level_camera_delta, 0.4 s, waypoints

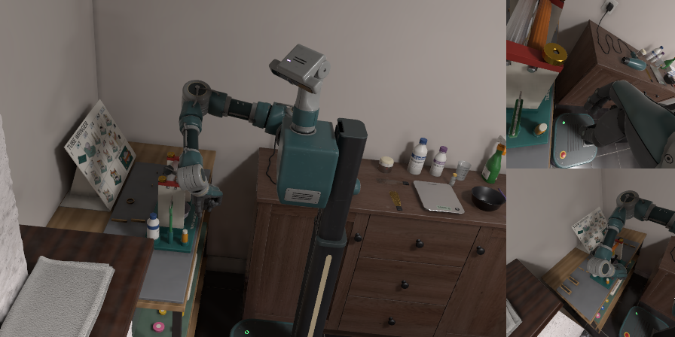R -59 1014 1358, -1 100 2, 50 -1 86, 29, tips 15 25 125, 24 69 126, 7 69 126, -10 40 66, -22 39 60. Base. Camera 1194, 5 52 85, 99 -10 0

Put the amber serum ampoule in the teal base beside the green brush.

R516490500500500500500t500500500i500500500m500500500r500501500l500500500 B500500500
